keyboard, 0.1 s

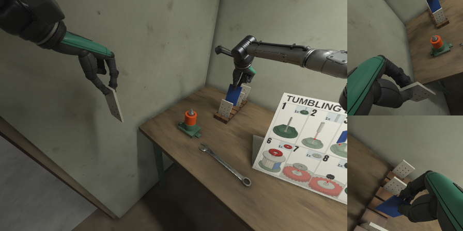R 304 313 576, 0 100 0, 71 0 71, 1, tips 15 40 125, 24 55 126, 7 57 125, -10 40 60, -21 40 54. L -171 169 304, 0 100 1, -50 1 -86, 1, tips 14 -38 125, 23 -52 126, 7 -56 126, -10 -43 56, -22 -42 51. Base. Head 0 36. Camera 495, 0 66 76, 100 0 0

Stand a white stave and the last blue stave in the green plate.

R> r23 s3 q1 x1 little 0 1 -1 L> x1
